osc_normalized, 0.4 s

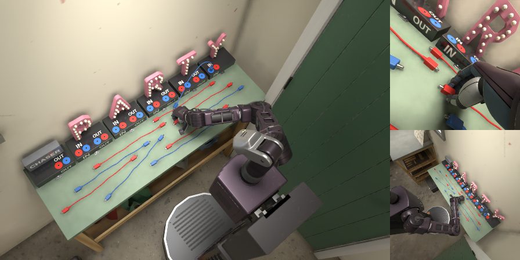R 484 -94 864, 5 0 -100, 100 1 5, 9, tips 12 28 104, 20 49 105, 5 50 105, -8 35 47, -18 35 43. Base. Camera -17 398 2285, 26 -34 -90, -62 -78 11

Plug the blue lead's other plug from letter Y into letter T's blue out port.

[0.000, 0.000, 0.000, 0.000, 0.000, 0.000, 0.80, -0.012, -0.071, 0.023, 0.008, 0.039, 0.012, 0.002, 0.036, 0.013, 0.000, 0.000, 0.000, 0.000, 0.000, 0.000, 0.000, 0.000, 0.000]
